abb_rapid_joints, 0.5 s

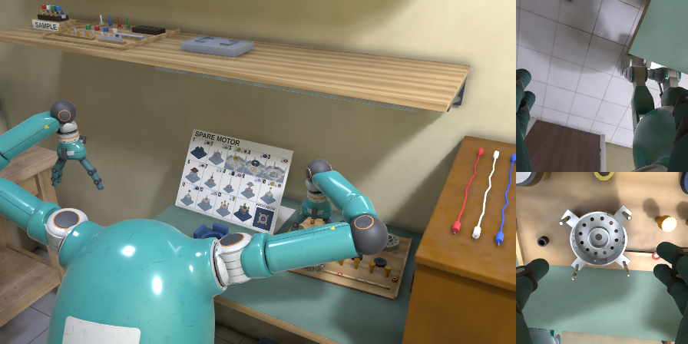R joints 110 115 -72 122 -70 92 -52, 379 -401 954, 0 -1 -100, -6 -100 1, 102, tips 0 -61 145, 12 59 147, -12 59 147. L joints 128 109 -56 121 -51 116 -37, 320 341 1095, 0 0 -100, 0 -100 0, 126, tips 0 75 145, 12 -74 147, -12 -74 147. Torso joints 375. Camera -834 -500 1815, 86 20 -46, 22 -98 0
T_ROB_R: MoveAbsJ [110.2,115.2,-71.8,122.1,-70.1,91.7,-52.5], vmax, fine, tool0;
T_ROB_R: g_MoveTo 102.4;
T_ROB_R: Set_thumb [0.0,-60.7,145.4];
T_ROB_R: Set_index [11.5,58.8,146.5];
T_ROB_R: Set_middle [-11.5,58.8,146.5];
T_ROB_L: MoveAbsJ [127.7,108.8,-56.3,121.3,-51.1,115.7,-37.1], vmax, fine, tool0;
T_ROB_L: g_MoveTo 126.1;
T_ROB_L: Set_thumb [0.0,75.1,145.4];
T_ROB_L: Set_index [11.5,-74.0,146.6];
T_ROB_L: Set_middle [-11.5,-74.0,146.5];
Set_torso [374.7];

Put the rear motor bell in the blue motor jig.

T_ROB_R: MoveAbsJ [109.2,115.4,-72.4,122.8,-70.8,90.0,-52.5], vmax, fine, tool0;
T_ROB_R: g_MoveTo 87.5;
T_ROB_R: Set_thumb [0.0,-52.1,146.3];
T_ROB_R: Set_index [11.5,49.7,147.4];
T_ROB_R: Set_middle [-11.5,49.7,147.4];
